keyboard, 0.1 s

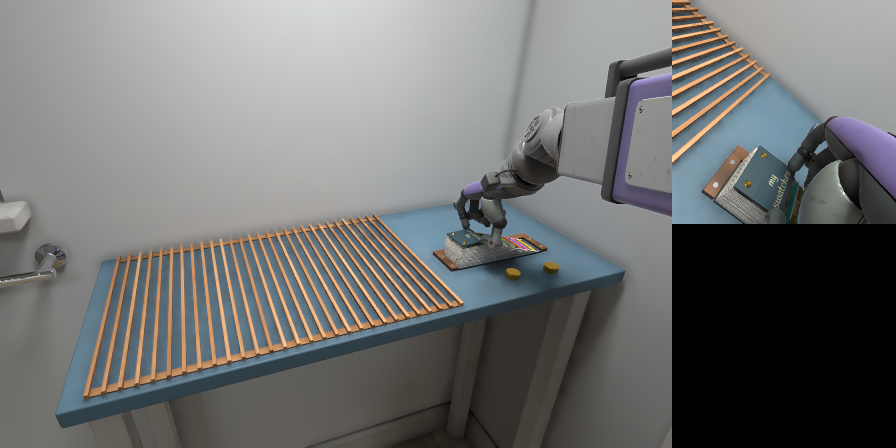R 239 352 633, 0 100 0, -33 0 94, 20, tips 17 20 105, 17 75 105, 7 35 82, -9 30 75, -18 31 67. Base. Camera 396, 0 45 89, 100 1 0

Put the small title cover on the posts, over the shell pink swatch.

> f1 x2
